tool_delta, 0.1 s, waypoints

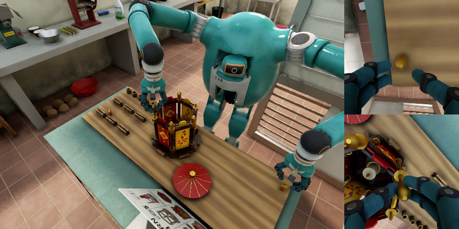R -85 518 569, -7 100 0, -99 -7 -10, 9, tips 0 -13 145, 12 10 146, -12 15 147. L 425 697 340, 5 100 -3, -68 6 73, 29, tips 0 24 145, 12 -22 147, -12 -22 147. Base. Camera 776, -2 70 71, 100 2 0

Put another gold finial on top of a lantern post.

R503497513501501500496t500502500i500501500m500496498 L500500500500501501499t500500500i500500500m500500500 B499500500
